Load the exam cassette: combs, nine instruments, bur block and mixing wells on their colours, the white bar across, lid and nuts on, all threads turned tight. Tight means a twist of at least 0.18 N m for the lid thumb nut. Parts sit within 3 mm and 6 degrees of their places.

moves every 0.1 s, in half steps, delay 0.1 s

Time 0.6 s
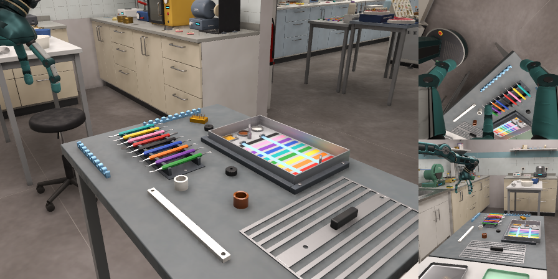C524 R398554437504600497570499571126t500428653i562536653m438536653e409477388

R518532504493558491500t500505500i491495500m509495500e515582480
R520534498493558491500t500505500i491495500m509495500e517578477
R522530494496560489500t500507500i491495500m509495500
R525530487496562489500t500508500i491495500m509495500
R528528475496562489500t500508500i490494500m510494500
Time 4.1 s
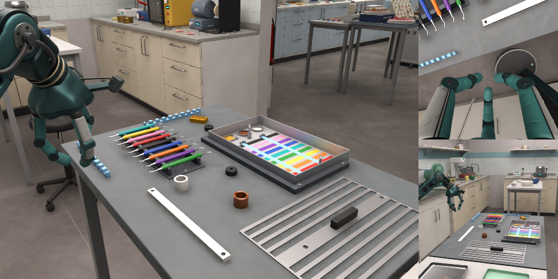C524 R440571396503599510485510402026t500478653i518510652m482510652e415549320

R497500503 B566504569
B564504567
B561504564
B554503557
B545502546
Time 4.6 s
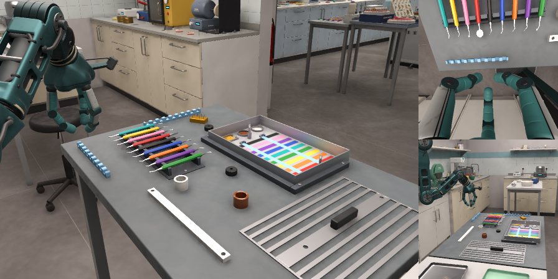C524 R426572433501599510509510401026t500478653i518510652m482510652e420549352

R500498496 B533502533
B519501520
R501496492
hold
hold
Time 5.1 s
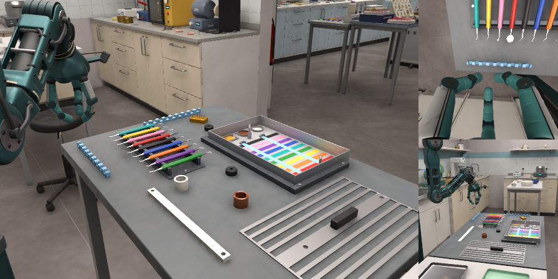C524 R421572442500599510516510402026t500478653i518510652m482510652e420549362

hold
R500502504
hold
hold
hold
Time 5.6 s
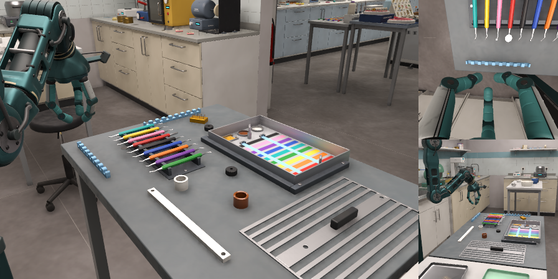C524 R421572442500599510516510402026t500478653i518510652m482510652e420549361

hold
hold
R504508502498500499500
R507518503496502500500
R512536503491502500500
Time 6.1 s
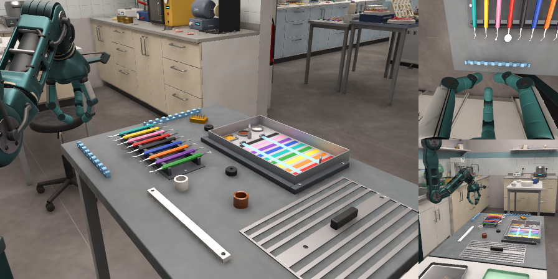C524 R422573442500600509515509402026t500478653i518510652m482510652e420549361

R516548503488502502500
R516552503488502502500
R514550504491502500500
R508540501494502499500
R504526502
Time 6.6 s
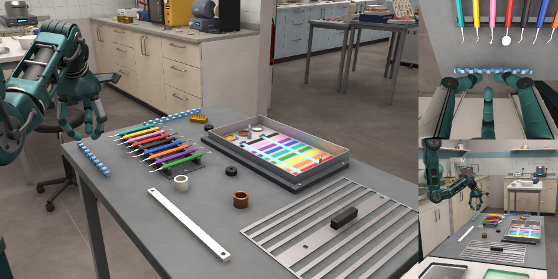C524 R425585442499600500513500401026t500478653i518510652m482510652e420549363

R502512501
hold
hold
hold
R500512500501500498500
R499524502
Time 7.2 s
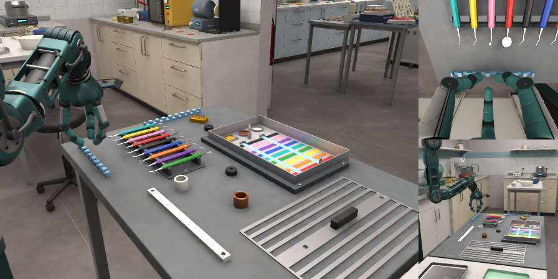C524 R426587442500600500513500401026t500478653i518510652m482510652e420549362

R500532500
R500534500
R500532500
R500526500
R500518500
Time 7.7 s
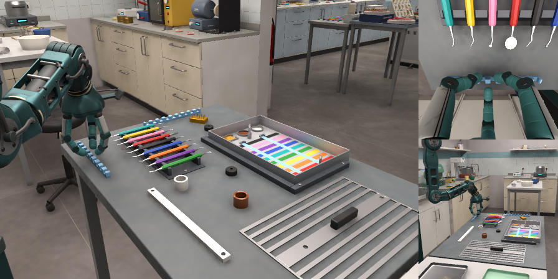C524 R426595442500600500513500401026t500478653i518510652m482510652e420549360

R500512500
R500506500
hold
hold
R500500500t500504500i498499500m502499500
Rt500506500i496498500m504498500
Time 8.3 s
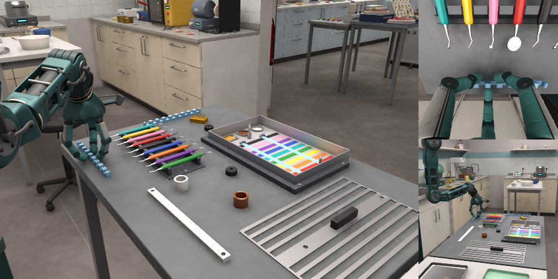C524 R426597442500600500513500401026t500478653i518510652m482510652e420549360

Rt500506500
Rt500506500i496497500m504497500
Rt500505500i496497500m504497500
Ri496497500m502499500
R500502500t500503498i497498498m504498498
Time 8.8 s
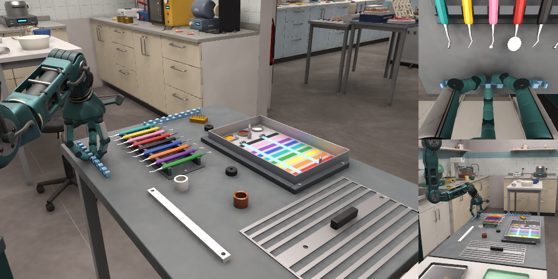C524 R426597442500600500513500401013t500487653i513508653m486508653e420549360

R500502500t500504497i496498497m506497496
Rt500506497i495497497m508495496
hold
hold
R500492500m507496497
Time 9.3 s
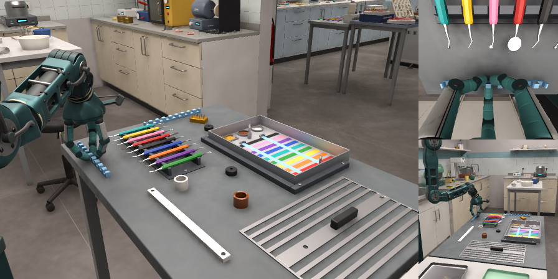C524 R426597442500600500513500401009t500488652i510506651m487508652e420549360

R500480500
R500462500
R500448500
R500442500
R500442500
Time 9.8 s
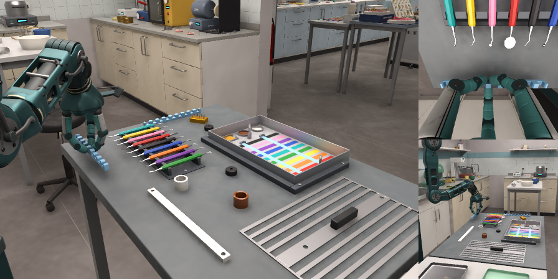C524 R426589442500600500513500401009t500489652i510506651m486508653e420549362

R500456500
R499472502
R499486502
hold
hold
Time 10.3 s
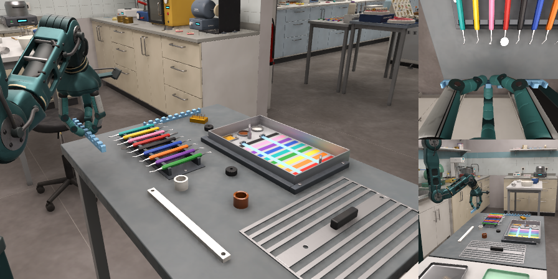C524 R425581442500600500513500401009t500489652i510506651m486508653e420549365

hold
B504500498
B516500493
B532500485
B546498472
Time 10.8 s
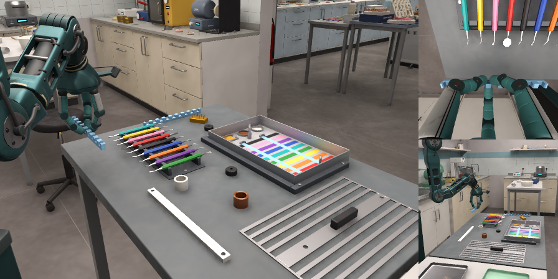C524 R426580449501600501513501401009t500489652i510506651m486508653e421549371

R503506512 B552497466
B551497468
B542498475
B526498482
R497494488
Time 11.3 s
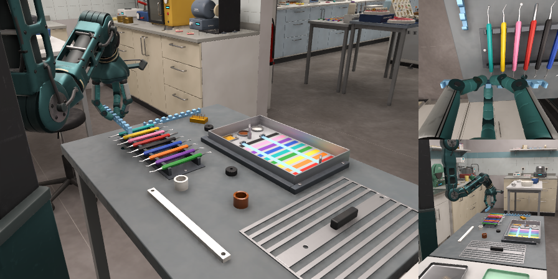C524 R437581472500600499506499400009t500489652i510506651m486508653e426549393

hold
hold
Ri496499499m508496497
Ri496499499
Ri496499498
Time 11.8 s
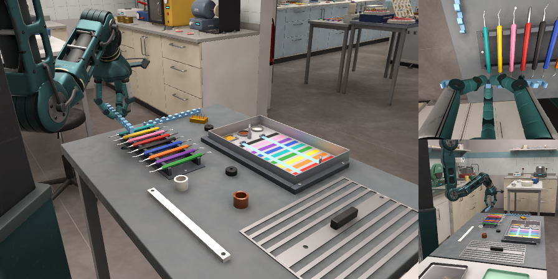C524 R437581470500600500505500400009t500488652i510506652m487508653e426549393

Ri496499498
Ri496499498m508496496
Ri496499498
Ri496499498
Ri496499498 B500500500
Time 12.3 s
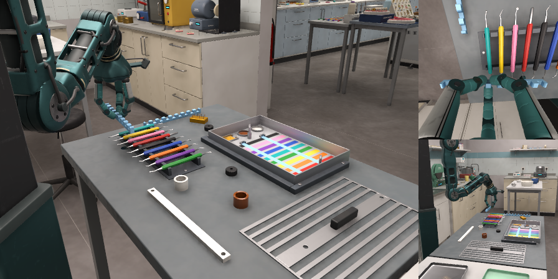C524 R437581470500600500505500400009t500488652i510506652m487508653e426549393

R511502500i496499498
R525500493500502500500i496499498
R552500486500504500500i496499498
R577500479500506500500i496499498
R598502475500506500500i496499498
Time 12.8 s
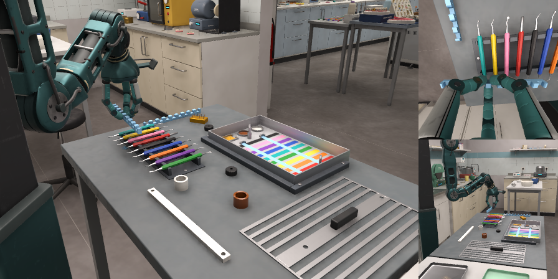C524 R447581467500600500503500400009t500488652i510506651m487508653e426549393

R607502475500506500500i496499498
R610502473498506499500i496500499
R612502472i496500499
R610502472501502498500i496500499
R610502472501502498500i496499498
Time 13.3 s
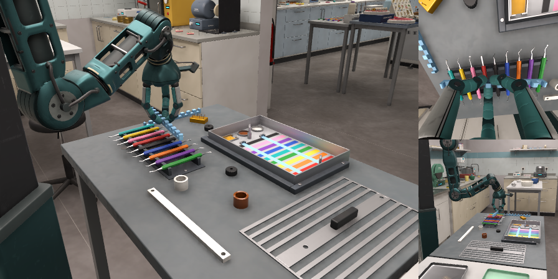C524 R475581460500600500499500400009t500488652i510506652m487508653e432549399

R610502472i496499498
R611502470498498499500i496499498
R612502472498496499500t500504499i496500499
R612502472498494499500i496500499
R610500472500492500500i496500498
